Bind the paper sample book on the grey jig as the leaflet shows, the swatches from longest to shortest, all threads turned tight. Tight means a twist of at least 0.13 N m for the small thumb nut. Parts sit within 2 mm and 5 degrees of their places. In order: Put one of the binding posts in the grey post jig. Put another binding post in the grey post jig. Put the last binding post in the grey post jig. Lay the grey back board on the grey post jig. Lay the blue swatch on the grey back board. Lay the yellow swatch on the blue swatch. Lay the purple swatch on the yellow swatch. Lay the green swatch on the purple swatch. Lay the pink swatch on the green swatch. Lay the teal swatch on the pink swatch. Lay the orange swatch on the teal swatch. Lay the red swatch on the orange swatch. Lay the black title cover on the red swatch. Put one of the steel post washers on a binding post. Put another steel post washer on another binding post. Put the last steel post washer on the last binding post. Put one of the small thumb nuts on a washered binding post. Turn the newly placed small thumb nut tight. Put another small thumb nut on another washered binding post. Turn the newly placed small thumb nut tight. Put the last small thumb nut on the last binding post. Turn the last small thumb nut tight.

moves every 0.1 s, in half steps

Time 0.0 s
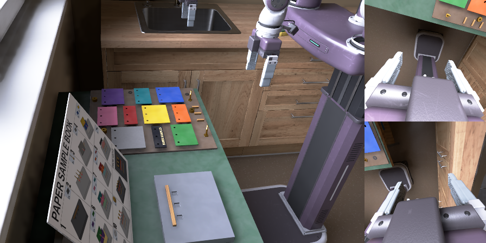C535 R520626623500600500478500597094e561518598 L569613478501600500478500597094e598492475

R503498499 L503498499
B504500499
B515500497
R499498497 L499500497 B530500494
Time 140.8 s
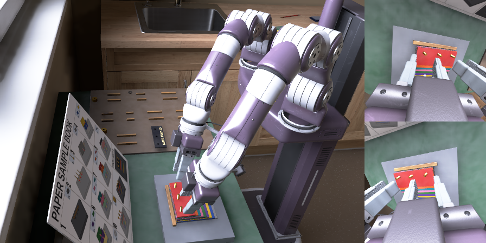C535 R513661421483594471483526595037e554580494 L518663398474594521483474595037e570565426

R489468555 L489466553
R482492578 L481492576
R476512594 L476512594
R475522604 L474520603
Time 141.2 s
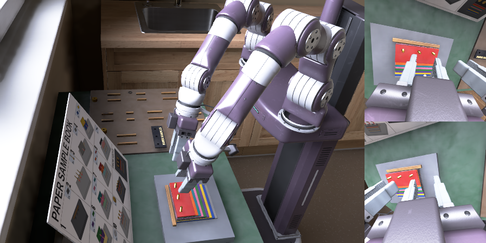C535 R509659436483594471483526595037e552570503 L514661413475594521483474595037e570561435

R475524609 L474522606
R476522607 L476522607
R477522605 L475522604
R475522604 L476522603
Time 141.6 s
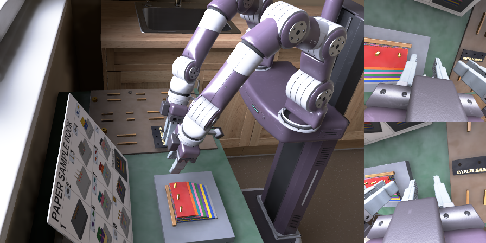C535 R504664459483594471483526595037e549564514 L509666435475595521483475595037e566561445

R475524604 L475520602
R475524604 L476520603
R475524604 L475520604
R475522600 L475520600
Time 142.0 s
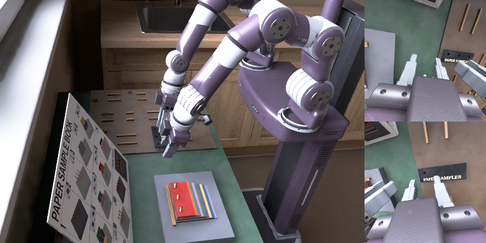C535 R498669481484594471483526595037e544562525 L504671457475595520483475595037e561562455

R477520592 L477518592
R484514570 L483514568
R490510545 L489508544504502502500
R496504521503502499500 L496502521
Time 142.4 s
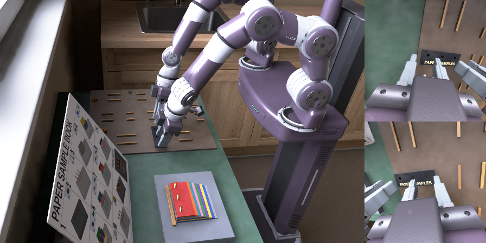C535 R494673496484594471483526595037e541564533 L500674472475595521483474595037e557565462

L499500506502500501500
hold
L502498501
hold
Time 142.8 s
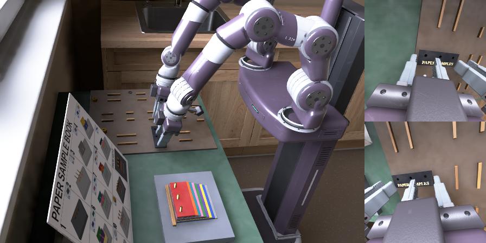C535 R494673497484595472484525595037e541563533 L500674472475594522483474595037e557565462

hold
R502500501
R501500503 L501498503
hold
hold
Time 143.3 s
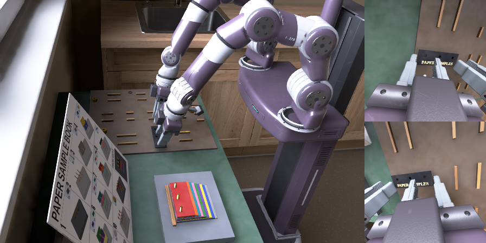C535 R494673497484595472484525595037e541564533 L500674473475594522483474595037e557565462

hold
R503504499 L502506501
R504514497497498501500 L503514504
R504522493 L501522507
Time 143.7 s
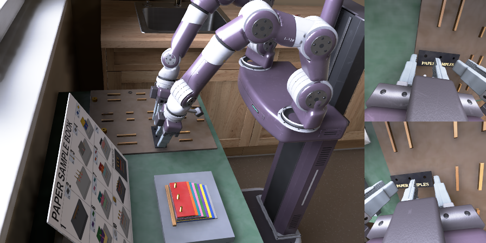C535 R494676497484594471483526595037e541565533 L500677473475594522483474595037e557566462

R502526492 L500526509501500498500
R503524495498500499500 L501524507
R503516495 L502516505
R504508497500500500500 L502508505
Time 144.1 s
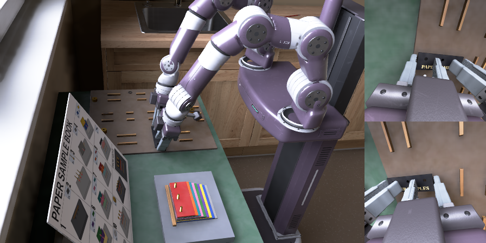C535 R494680495484594470483527595037e539569531 L499681475476594522483473595037e554570463

R505502496 L502502505
L502500505
R502498496 L502498505
R502496496 L502496505
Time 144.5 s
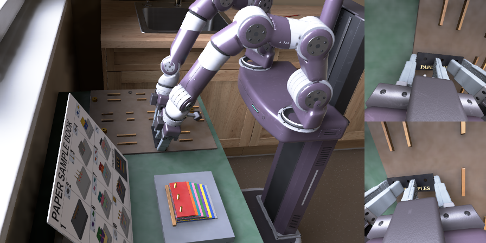C535 R495680495484594471483526595038e539569531 L500682475476595522483474595038e554570463

R502492496 L500492504
R502476496 L500476504
R502462496 L503462504
R506452489 L506452497
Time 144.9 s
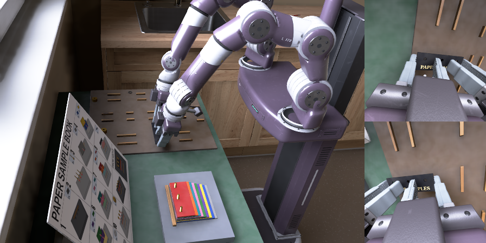C535 R495675495484594471483526595038e540566531 L500676475475595521483474595038e556567463

R511448474 L511450483
R523460447 L521462455
R534476421 L534476430
R542486405 L540488413500500500500
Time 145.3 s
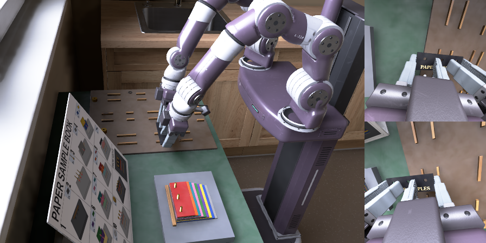C535 R500669483484595472483526595038e545561527 L505669463475594522483474595038e562561459

R543488399 L543492408
R544490397 L546494407
R547488396 L546494407
R547488396 L546492407
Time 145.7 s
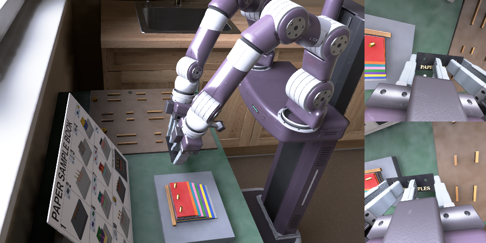C535 R509667462484595472483525595038e550562515 L514668442475594522483474595038e568560449

R547488396 L546492407
R547488396 L547494409
R547488396 L548494408498500499500
R547488396 L548494408
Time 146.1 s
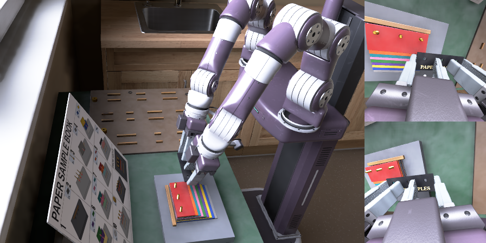C535 R519665441484595473483525595038e555567505 L523666421475594521483474595038e573560440

R546490398 L544494410
R540490406 L540496419
R531492419 L530498432
R513496444 L515502458
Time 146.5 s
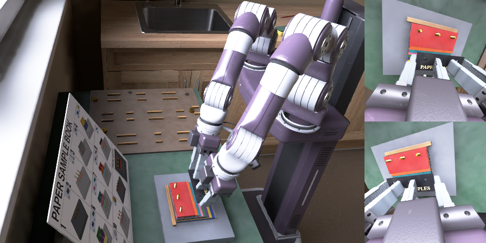C535 R526665423484595473483524595038e560575495 L530666404475595521483475595038e576562431

R498500470 L498504483
R491500486 L491504500
R493500492 L493502505
hold
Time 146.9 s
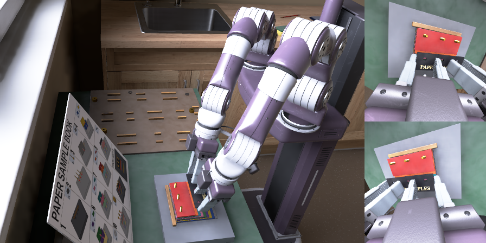C535 R524666421484595472483525595038e559579493 L528667402475595520483475595038e575563428

R501496494497500501500
hold
L502500510
R500494496 L500500509
R492496494 L492502507
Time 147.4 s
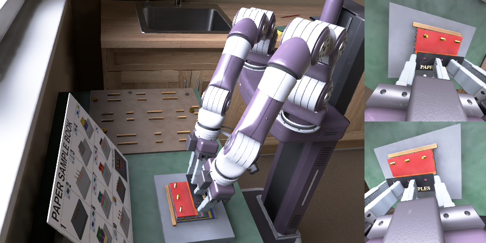C535 R524666421484595473483525595038e559579493 L528667402475595520482475595038e575564428

R481496493 L481502506
R470498489 L470502502
R462498487 L462502500
R463500488 L463504501
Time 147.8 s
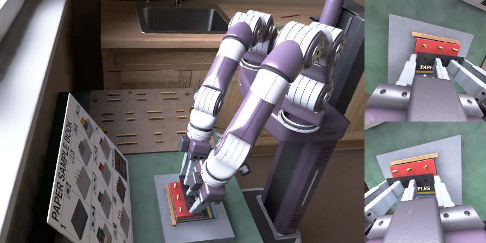C535 R518666420484595473483524595038e555583492 L522668400475595520482475595039e571566427

R472500490 L471504503
R483500494 L484506505
R492500494 L492504507
R497502494 L496504507
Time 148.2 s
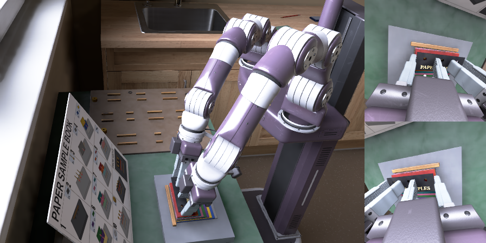C535 R513667419484595473483525595038e553587491 L517669400475595520483475595039e568568426

R498502495 L498506508
R500502496 L500506509
R500502496 L502506510
hold
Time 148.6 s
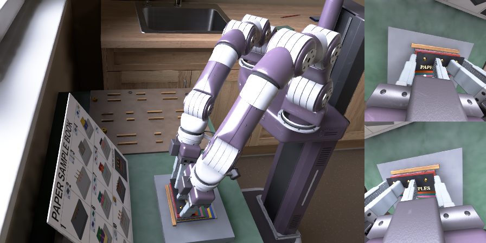C535 R513669419484595473483525595038e553588491 L517670399475595520483476595039e568569425

hold
hold
R502498496 L502502510
R502502496 L502506510
R502502496 L502506510
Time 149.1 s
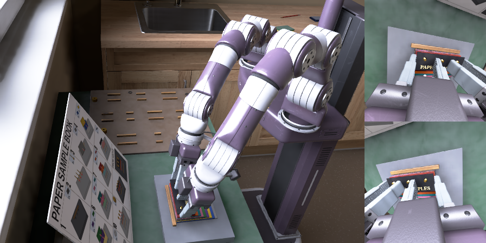C535 R513670419484595473483525595038e553589491 L517671400475595520482475595039e568570425

R503500495 L503504508
R503498495 L503502508
hold
R502496496
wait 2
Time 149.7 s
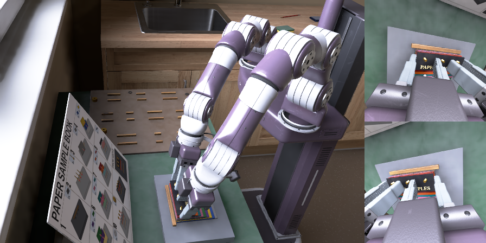C535 R513670419484595473483525595038e553589491 L517672399475595520482475595038e567570425

R501496498 L502500505
R501496503 L504500502
R499494506 L504498497
R499490511 L505494496
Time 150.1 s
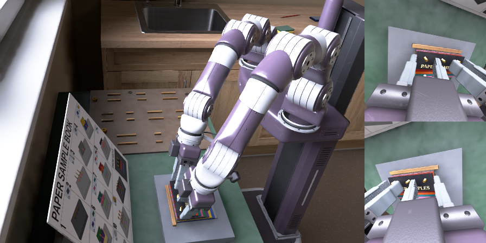C535 R513670419484595472483526595037e553588491 L517672399475595521483475595037e567570424

R500480513 L503482495
R501468516 L501468498500500500491
R503460533501500498500 L494462511499502502500
R505460556 L487464525
